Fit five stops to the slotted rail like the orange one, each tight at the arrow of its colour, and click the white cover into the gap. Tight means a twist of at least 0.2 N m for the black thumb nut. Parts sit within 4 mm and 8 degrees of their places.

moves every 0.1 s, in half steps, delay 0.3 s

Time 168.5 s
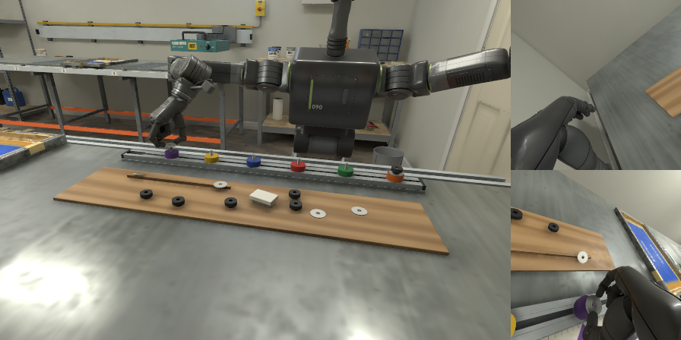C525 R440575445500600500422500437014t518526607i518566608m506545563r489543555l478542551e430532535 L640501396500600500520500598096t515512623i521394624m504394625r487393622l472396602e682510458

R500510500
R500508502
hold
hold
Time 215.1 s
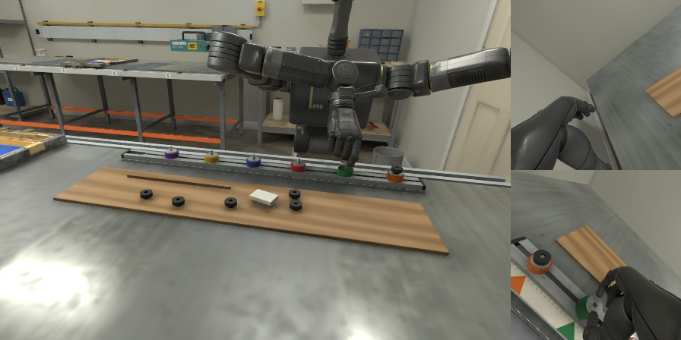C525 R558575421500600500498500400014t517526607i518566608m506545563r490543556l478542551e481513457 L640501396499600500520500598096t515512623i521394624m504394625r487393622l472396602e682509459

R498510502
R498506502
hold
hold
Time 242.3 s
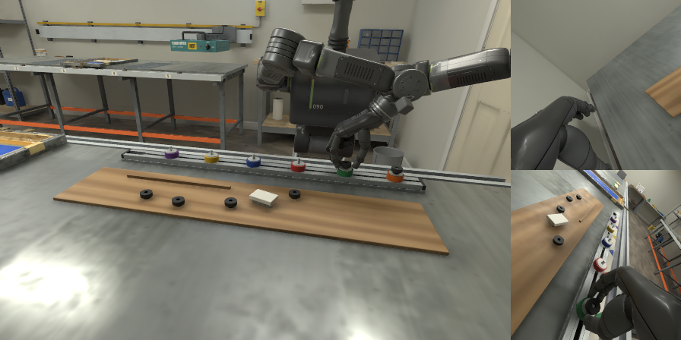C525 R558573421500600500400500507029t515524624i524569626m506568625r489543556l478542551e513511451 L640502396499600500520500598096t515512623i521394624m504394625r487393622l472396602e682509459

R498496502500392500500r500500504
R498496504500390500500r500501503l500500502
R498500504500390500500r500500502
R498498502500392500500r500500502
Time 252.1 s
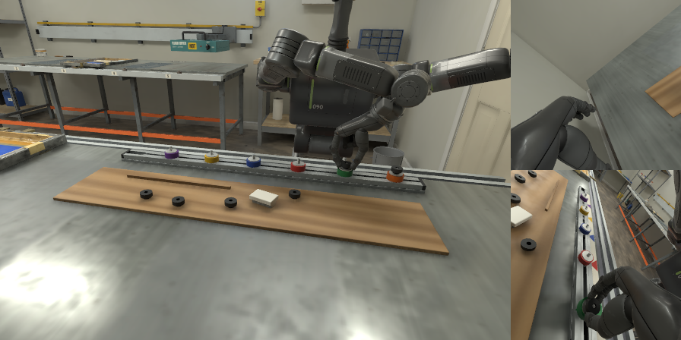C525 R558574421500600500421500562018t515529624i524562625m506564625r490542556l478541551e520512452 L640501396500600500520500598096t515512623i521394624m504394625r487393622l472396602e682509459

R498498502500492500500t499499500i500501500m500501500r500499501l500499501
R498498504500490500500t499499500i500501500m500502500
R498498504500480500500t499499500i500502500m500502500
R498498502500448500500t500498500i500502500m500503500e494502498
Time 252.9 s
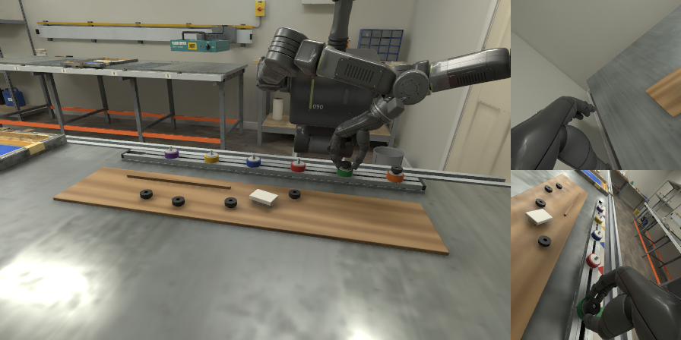C525 R558574421500600500404500528026t515525625i524566625m507567625r490542557l478541552e517511452 L640501396499600500520500598096t515512623i521394624m504394625r487393622l472396602e682509459

R500496502498392500500l501498504
R498498502500390500500r500500502e437462519
R498496502500390500500r500500502l501499503
R498496504500390500500r500500502e413492521
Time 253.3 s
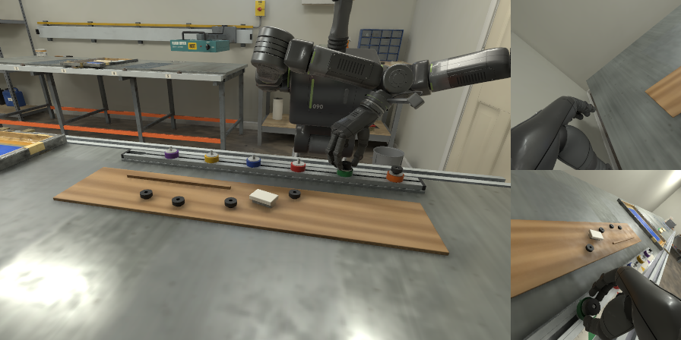C525 R559574421500600500412500453030t515524625i524570626m507569625r490540562l478540556e506510452 L640501396499600500520500598096t515512623i521394624m504394625r487393622l472396602e682509459

R498498504500390500500r500500502
R496500502500392500500r500500502
R498498502500392500500
R498498502500392500500
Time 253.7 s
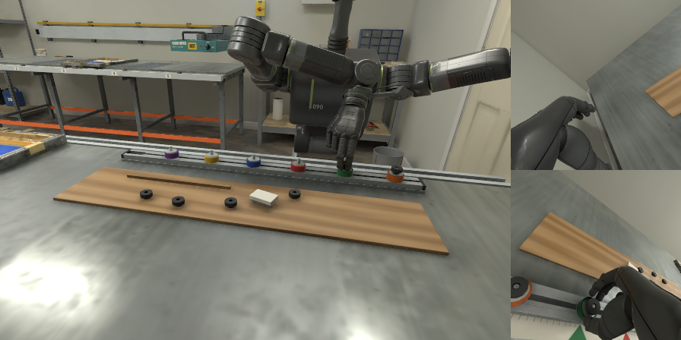C525 R559574421500600500471500404030t515524625i524570626m507569625r490540565l479539559e489506457 L640502396499600500520500598096t515512623i521394624m504394625r487393622l472396602e682510459

R498498502500396498500
R496498500500406498500
R498498498500414498500
R498496498500430498500
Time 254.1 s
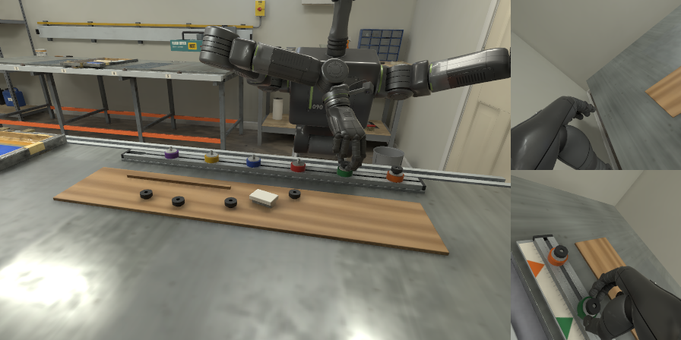C525 R558574421499600500544500410030t515524625i524570626m507569625r490540566l479539559e472512463 L640501396499600500520500598096t515512623i521394624m504394625r487393622l472396602e682510459

R498498500500460498500
hold
hold
hold
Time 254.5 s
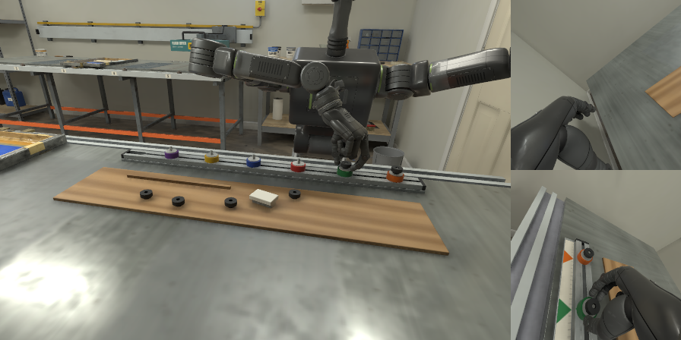C525 R558573421500600499581500441030t515524625i524570626m507569625r490540566l479539559e466518465 L640502396499600500520500598096t515512623i521394624m504394625r487393622l472396602e682510459

R498498502502504500500t500505500i499495500m500495500
R498498502502508500500t500506500i499494500e504492500
R498498502500510500500i500494500m500495500e502488502
R500496504500512500500t500505500i500494500m500494500
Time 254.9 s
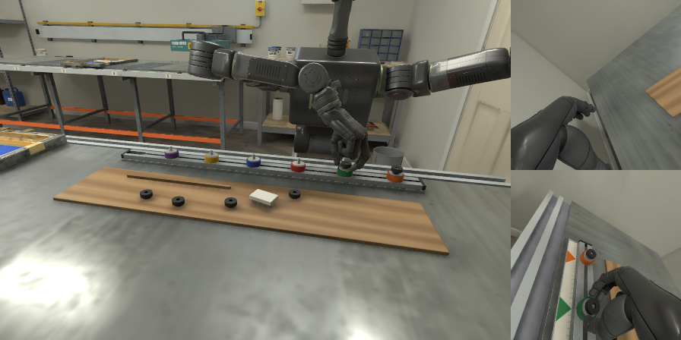C525 R558574421500600500581500441028t515525625i524569626m507568625r490540566l479539559e466518465 L640501396499600500520500598096t515512623i521394624m504394625r487393622l472396602e682510459

R500498504500514500500t500503499i500498499m500498499
R498498502500522500500t501509497i499497498m500496498r500500498l500501499
R498500502500546500500t502515496i499495498m499495497r500500497l501500497e512494493
R498498502500572500500t503516495i499494498m499493497l501501497
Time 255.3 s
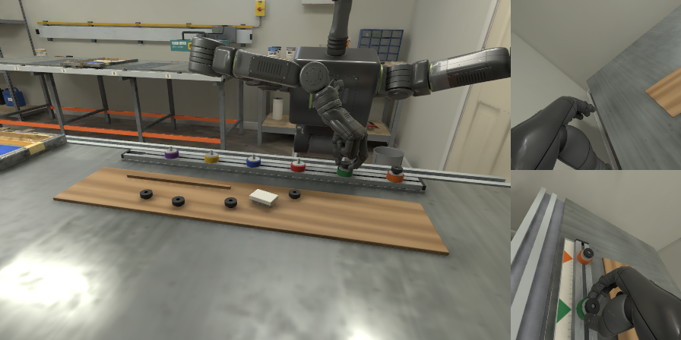C525 R558573421500600500575500434020t514528625i524563626m507564626r490540566l479539559e466516465 L640501396500600500520500598096t515512623i521394624m504394625r487393622l472396602e682509459

R500498502500590500500t503514496r500500497
R500498502498602500500i499493498m500492497r500500497l501500498
R500496502498608500500l500500498
R500496502500608500500r500500497l500500498
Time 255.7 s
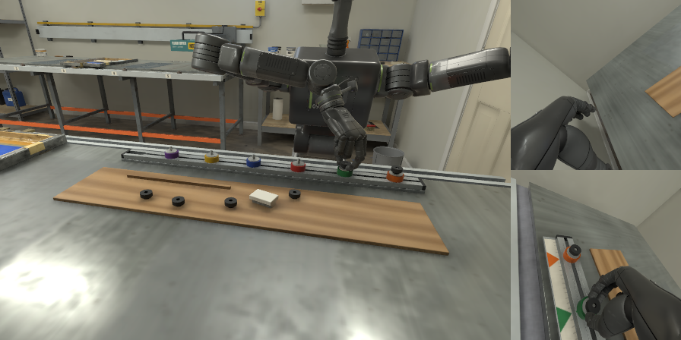C525 R558574421500600501540501408018t514530624i524563625m506565625r490540563l479540556e472513462 L640501396500600500520500598096t515512623i521394624m504394625r487393622l472396602e682509459

R500498502500608500500
R500496502500608502500r500501497l500501498e602488474
R498496502500608502500
R498496502500610502500
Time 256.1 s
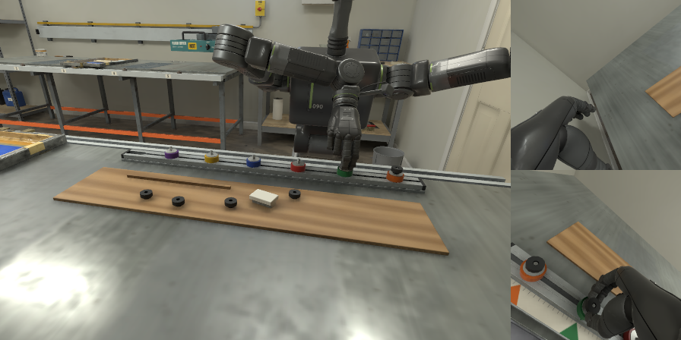C525 R558574421501600500466500406018t514530624i524563625m506564625r490540560l479540554e489509456 L640501396500600500520500598096t515512623i521394624m504394625r487393622l472396602e682509459

R498498502500610500500r500501498l500501498e577538478
R500498502502608500500
R498498502502608500500e566514493
R498498502502606500500r499502499e560488503
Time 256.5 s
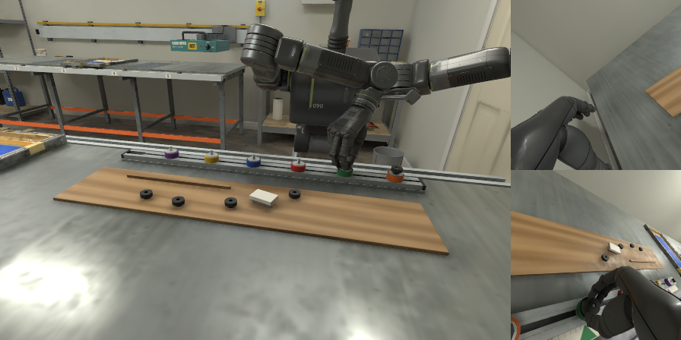C525 R558574421501600499411500455018t515530624i524563625m506564625r490541557l478541552e506511452 L640502396499600500520500598096t515512623i521394624m504394625r487393622l472396602e682509459

R498496502500608500500e555484506
R498496502500608500500e540498503
R498496502500582500500
R498496502500540500500e514504499
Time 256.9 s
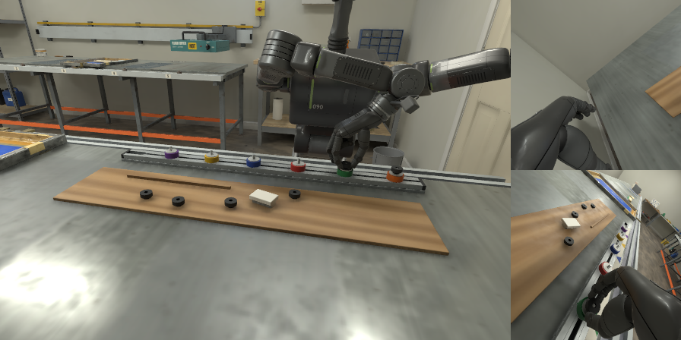C525 R558574421500600500404500529018t515530624i524563625m506564625r490543556l478541551e517511451 L640501396499600500520500598096t515512623i521394624m504394625r487393622l472396602e682510459

hold
hold
R498496502500500498500
Rt502510497i499495499m500495498
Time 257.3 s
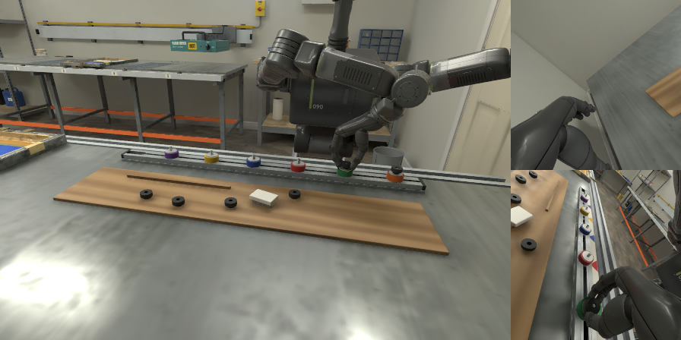C525 R558574421500600500421500562018t515530624i524563625m506564625r490543556l478541551e520511452 L640502396500600500520500598096t515512623i521394624m504394625r487393622l472396602e682510459

R498498502500496500500t501503500i500499500m500498500
R498498504500492500500t500499500i500501500m500501500
R498498504500490500500t500499500i500501500m500501500
R498498502500480500500t500498500i500502500m500502500
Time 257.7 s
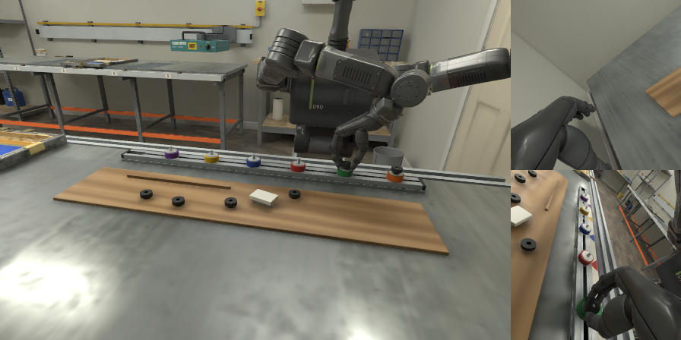C525 R558574421500600500421500561019t515529624i524563625m506565625r490543556l478541551e520511452 L640501396499600500520500598096t515512623i521394624m504394625r487393622l472396602e682509459

R498498502500446500500t500498500i500503500m500503500e494502498
R498498502500412500500t500497500i500504500m500504500e476504498
R498498504500396500500e460512495
R498498502498390500500r500499502l500499502
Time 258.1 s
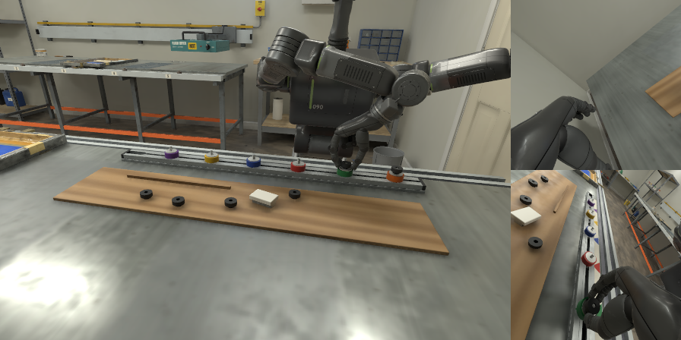C525 R558574421500600500411500545024t515527625i524566625m506567626r490543556l478541551e519511452 L640502396499600500520500598096t515512623i521394624m504394625r487393622l472396602e682509459

R500498502498392500500r500498506l501498505e448490504
R500496502498392500500r500499504l500499504
R500498502500392500500i500501500r501497504e437462519
R498498502500390500500r500498504l500500502
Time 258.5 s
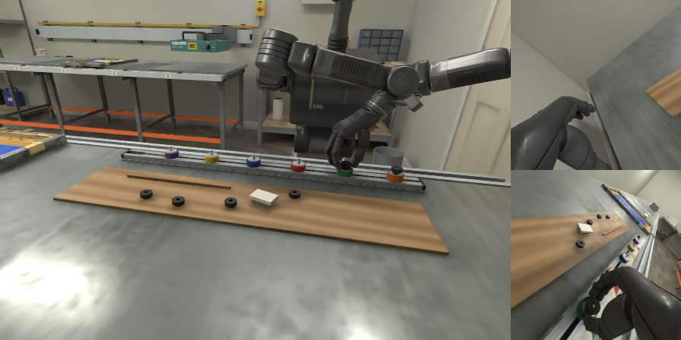C525 R558574421500600500404500471029t515525624i524569625m506570626r490542558l478540553e510510452 L640501396499600500520500598096t515512623i521394624m504394625r487393622l472396602e682509459

R498496504500392500500e415496519
R496498504500390500500r500500502
R496498502500392500500r500501502l500500502
R498496502500392500500
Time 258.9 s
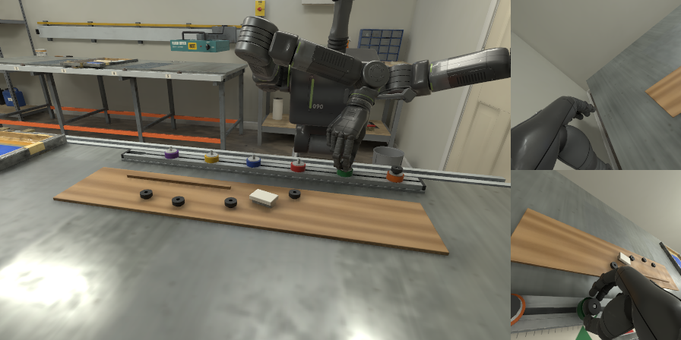C525 R559574421500600500452500412030t515525624i524570625m506570626r490539564l478540556e494506455 L640501396499600500520500598096t515512623i521394624m504394625r487393622l472396602e682510459

R498496502500394500500
R498498502500396498500l501500501e422530532
R498498500500404498500
R498498500500414498500
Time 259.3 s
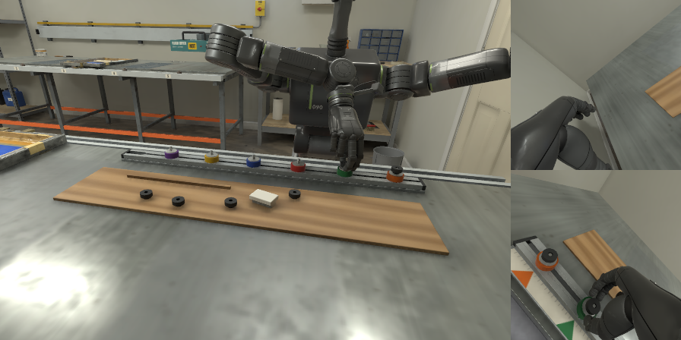C525 R558573421499600500527500404030t515525624i524570625m506570626r490540565l478540558e475510461 L640501396499600500520500598096t515512623i521394624m504394625r487393622l472396602e682510459

R498498498500430498500l500499501
R498498498500460498500
hold
hold
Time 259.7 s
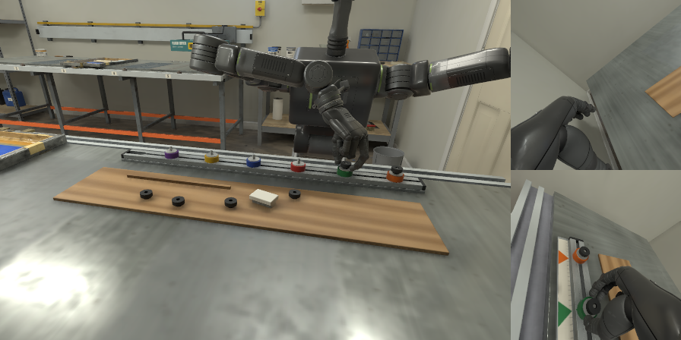C525 R558573421499600499577500437030t515525624i524570625m506570626r490540566l479539559e466516465 L640501396500600500520500598096t515512623i521394624m504394625r487393622l472396602e682510459

hold
R498498504502504498500t500502500i499498500m500498500
R498498504502508500500t500505500i499495500m500494500
R498498504500510500500i500495500
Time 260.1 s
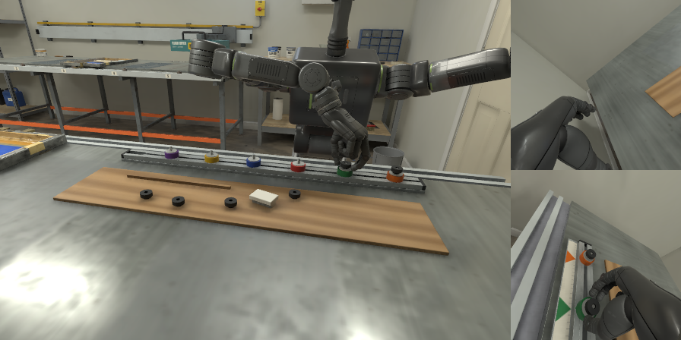C525 R558573421500600499581500441030t515525624i524570625m506570626r490540566l478539560e466517465 L640501396499600500520500598096t515512623i521394624m504394625r487393622l472396602e682510459

R498498502498510500500t500505500i500495500m500494500
R498498502500510500500t501500500i500495500m500499500
R498498502500510500500i500495500
Rt501506498i500498499m500495498
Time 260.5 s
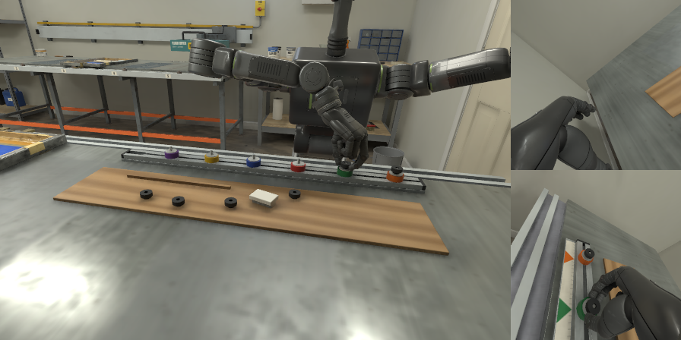C525 R558573421500600500577500436021t515528625i524564625m507565626r490540566l478539560e466516465 L640501396499600500520500598096t515512623i521394624m504394625r487393622l472396602e682510459

Rt501517495i499494498m499490496r500501498l501501498
Rt502522493i498492497m499488495r500500497
Rl501501497
Rr500500497
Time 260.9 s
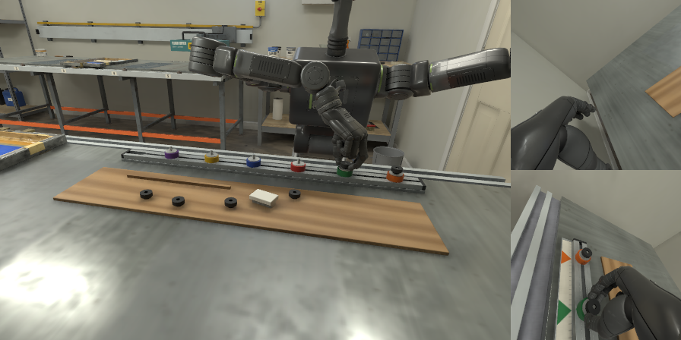C525 R558573421500600500574500433019t515529624i524562625m507564626r490540565l479539559e466516465 L640501396499600500520500598096t515512623i521394624m504394625r487393622l472396602e682510459

Rr500500497l500500498
Rl500500498
Rt501519494r500500497l500500498
hold
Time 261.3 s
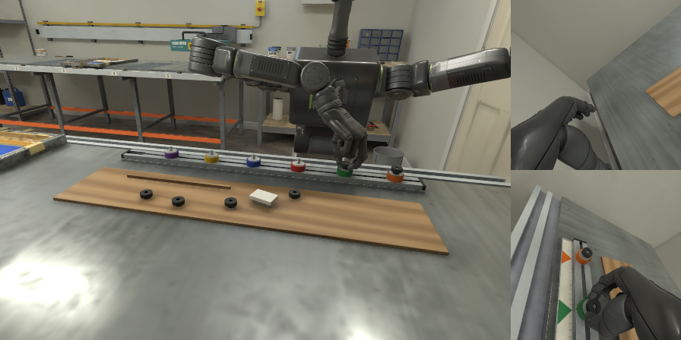C525 R558574421500600500574500433018t515530624i523562625m506564626r490540561l479540556e466516465 L640501396499600500520500598096t515512623i521394624m504394625r487393622l472396602e682510459

Rr500501497l500501498
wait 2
R500496500500516500500r500501498l500501498
R500496500500532500500
R502496500500540500500e520476494
R502496500500540500500t501521493i499492497r499502499
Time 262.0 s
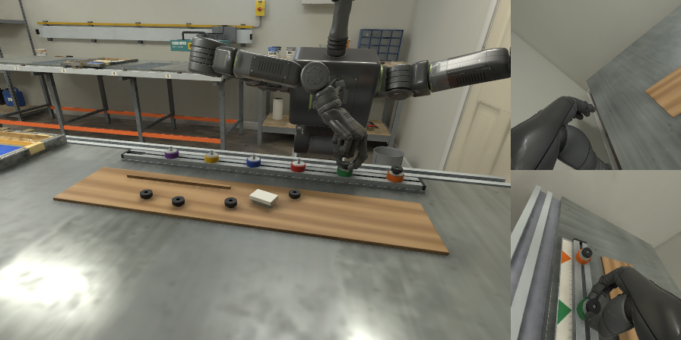C525 R558574421500600500574500433018t515530624i523562625m506564626r490541558l478541553e467516465 L640501396499600500520500598096t515512623i521394624m504394625r487393622l472396602e682510459

R502496500498540500500t502524492i499491497m500488495
R500496500498542500500t502527490i499490496m500486494
R500496500500556500500t503528489i498489496
R500496500500570500500i498490496
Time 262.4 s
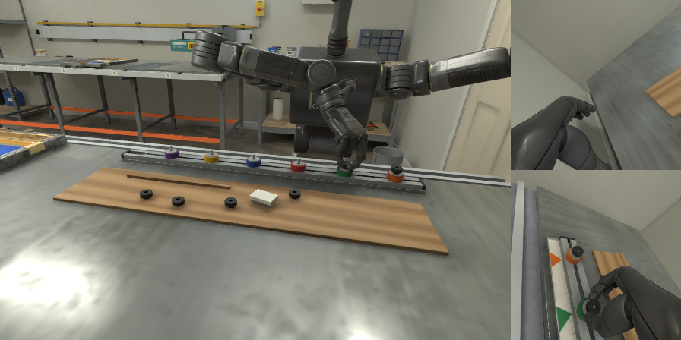C525 R559574421500600500553500415017t514530624i523561625m506564625r490543556l478542551e470512463 L640501396500600500520500598096t515512623i521394624m504394625r487393622l472396602e682509459

R500496500500578500500
R500496500500582500500e576474476
R500496500500582500500
R498496500500582502500
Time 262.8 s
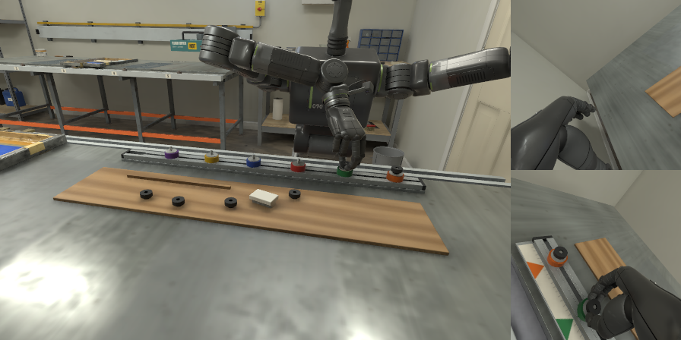C525 R559574421500600500514500401017t513530624i524560625m507564626r490543556l478542551e480508459 L640502396500600500520500598096t515512623i521394624m504394625r487393622l472396602e682509459

R498496500500584502500t507528489m499484493
R498496502500582500500
R498496502500578500500
R498496502500574500500e555528482
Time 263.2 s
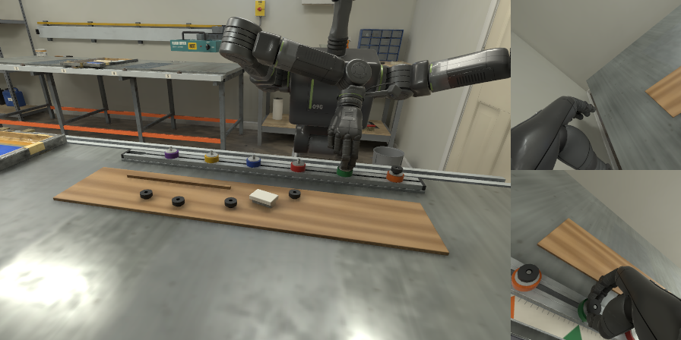C525 R559574420500600500458500409017t511530624i524560624m507564626r490543556l478542551e495505455 L640501396499600500520500598096t515512623i521394624m504394625r487393622l472396602e682510459

R498496502500572500500t509528489m498484493e545542481
R498496502502570500500
R498496502502568500500
R498496504500570500500
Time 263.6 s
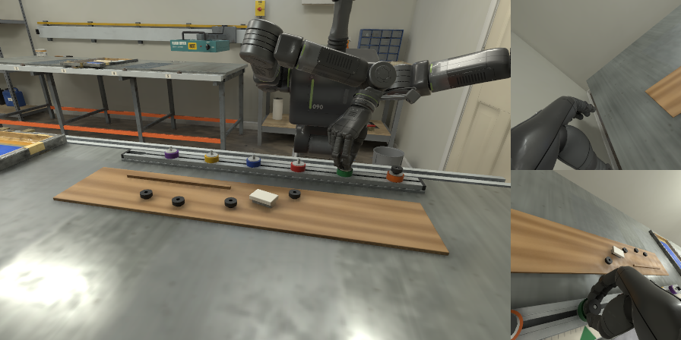C525 R559574420501600499417500444017t511530624i524560624m508565626r490543556l478542551e505510452 L640502396500600500520500598096t515512623i521394624m504394625r487393622l472396602e682510459

R498496504500570500500e540502499
R498496502500568500500e539486505
R498496502500568500500e539486505
R498496504500568500500e532494504
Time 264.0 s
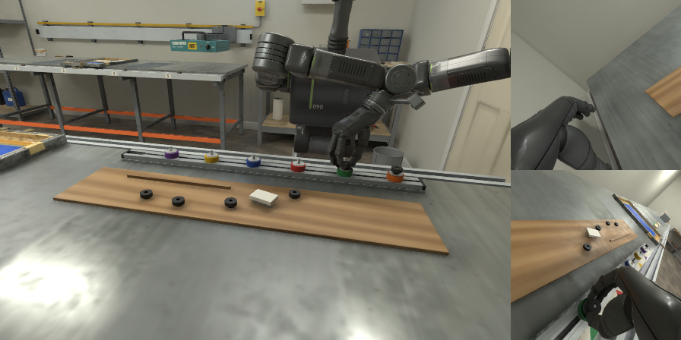C525 R559574420500600500401500489017t512531624i524561625m506565626r490543556l478542551e513513451 L640501396500600500520500598096t515512623i521394624m504394625r487393622l472396602e682509459

R498496504500570498500t509527490i497489496m499483493e524494504
R498496504500566498500
R498496504500542500500
R498496504500518500500
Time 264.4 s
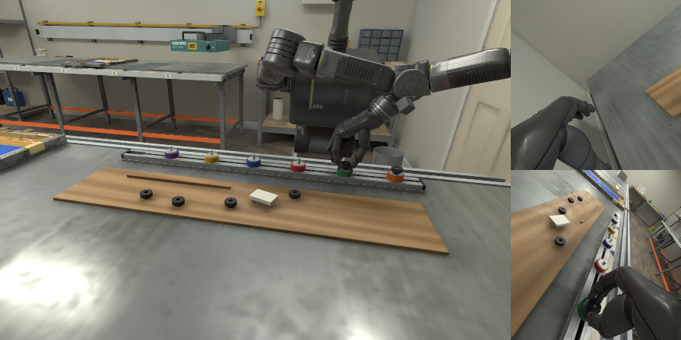C525 R558574420500600500407500537017t513531624i524561625m506565626r490543556l478542551e519511452 L640501396500600500520500598096t515512623i521394624m504394625r487393622l472396602e682509459

Re506496502
hold
hold
hold
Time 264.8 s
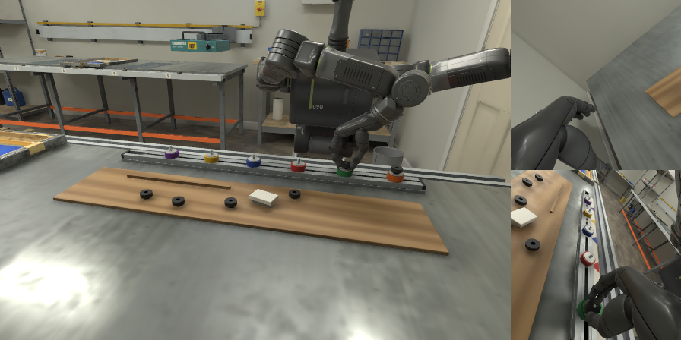C525 R558574420500600500419500559017t513531624i524561625m506564626r490543556l478542551e520511452 L640502396500600500520500598096t515512623i521394624m504394625r487393622l472396602e682509459

R500496504500496500500t504514496i499494498m500492497
R500496504500492500500t499500500i500499500m500499500
R500496504500490500500t500499500i500501500m500501500
R498496502500490500500t500499500i500502500m500501500
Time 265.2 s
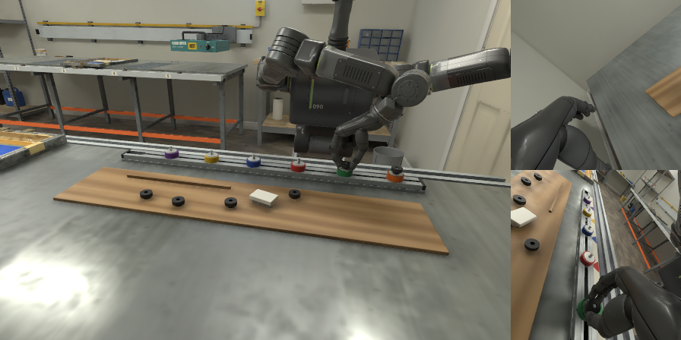C525 R558574420500600500419500559017t514531624i524562625m506564626r490543556l478542551e520511452 L640501396499600500520500598096t515512623i521394624m504394625r487393622l472396602e682509459

R498498502500490500500t500499500i499502500m500502500
R498498502500484500500t500498500i499502500m500502500
R498498504500448500500t500494500i500506500m500505499r500498504l501498502e484508497
R498498504500410500500t500496500i500507500m500503499l501498503e467512494
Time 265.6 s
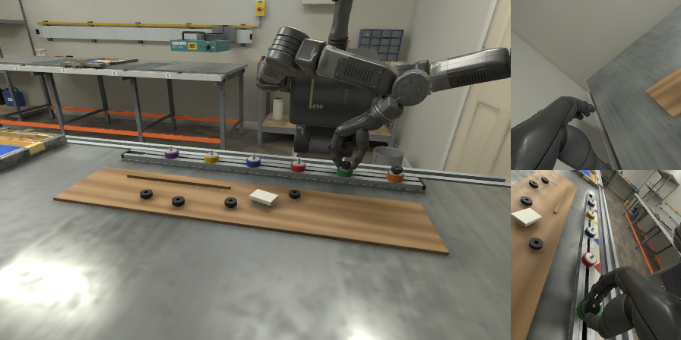C525 R558573420500600500415500553022t514528624i524564625m506566626r490543556l478542551e520510452 L640501396499600500520500598096t515512623i521394624m504394625r487393622l472396602e682509459

R498498502500388500500t501497500i500504500r500498507l501498506e452510496
R500498502500384500500t501500500i500500501r500500504
R500498502500386500500i500498500m500499500r500500504l500499503e438486507
R500496502498384500500i500499500l500500502e435468515
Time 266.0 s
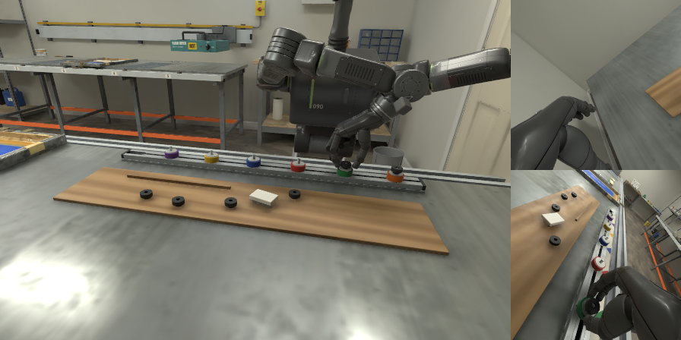C525 R558573421500600500401500512031t514524624i524571625m506570625r490541559l479540553e514512451 L640502396499600500520500598096t515512623i521394624m504394625r487393622l472396602e682509459

R498496504498384500500r500500502l500500502e425464522
R498496504500384500500r500500502e409488521
R498496504500384500500
R498498502500386500500r500499501
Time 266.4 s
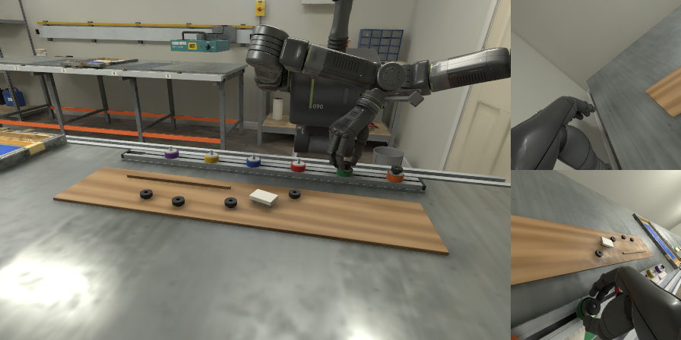C525 R559573420500600500424500435030t515524624i524569625m506570625r490541564l478539558e501506454 L640502396499600500520500598096t515512623i521394624m504394625r487393622l472396602e682510458

R498500502500384500500
R498500502500392498500
R496498500500430498500
hold
